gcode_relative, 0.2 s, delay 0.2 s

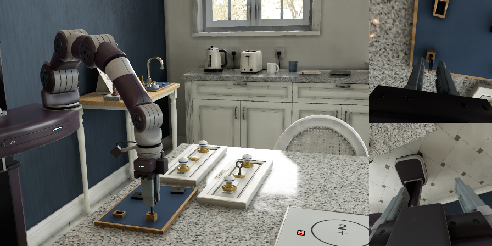R 289 -320 285, 0 0 -100, 0 -100 0, 94. L 534 16 73, 0 1 -100, -20 98 1, 26. Base. Camera 1188 -900 551, -50 84 -24, 86 50 -3

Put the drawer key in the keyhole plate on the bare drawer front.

T2 G91 G1 X-0.1 Y-0.1 Z-0.7
